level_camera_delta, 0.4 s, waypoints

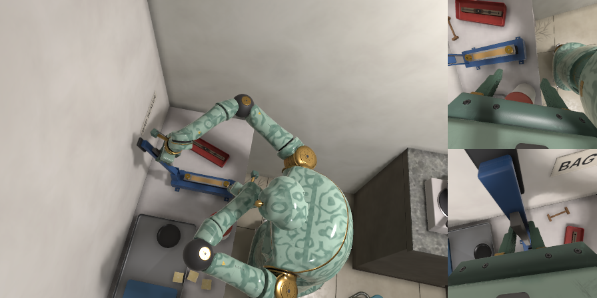R -230 1241 583, -51 86 10, 19 0 98, 26. L 91 1312 440, -16 94 30, 80 31 -52, 80. Base. Camera 1494, 2 90 44, 100 -2 0

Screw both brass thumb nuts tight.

R514496498503499511490 L500500501500500500500 B500500500
